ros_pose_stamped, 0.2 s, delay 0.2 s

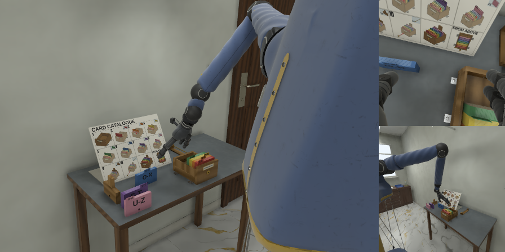R 457 -756 171, 39 -32 -86, -54 -84 6, 147, tips 0 -85 177, 15 84 178, -15 84 178. Base. Camera 256 607 788, 8 -94 -33, -99 -10 5
pose: {position: {x: 0.4574, y: -0.7564, z: 0.1710}, orientation: {x: 0.927, y: -0.267, z: 0.242, w: 0.103}}
gripper: {position: 0.1468}
thumb: {thumb_x: 0.0000, thumb_y: -0.0852, thumb_z: 0.1771}
index: {index_x: 0.0152, index_y: 0.0840, index_z: 0.1777}
middle: {middle_x: -0.0152, middle_y: 0.0843, middle_z: 0.1780}
base: {forward: 0.0000, left: 0.0000, turn_left: 0.000}

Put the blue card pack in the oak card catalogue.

pose: {position: {x: 0.5423, y: -0.7037, z: 0.1648}, orientation: {x: 0.933, y: -0.252, z: 0.238, w: 0.098}}
gripper: {position: 0.1464}
thumb: {thumb_x: 0.0000, thumb_y: -0.0848, thumb_z: 0.1768}
index: {index_x: 0.0152, index_y: 0.0843, index_z: 0.1785}
middle: {middle_x: -0.0152, middle_y: 0.0834, middle_z: 0.1786}
base: {forward: 0.0000, left: 0.0002, turn_left: 0.000}
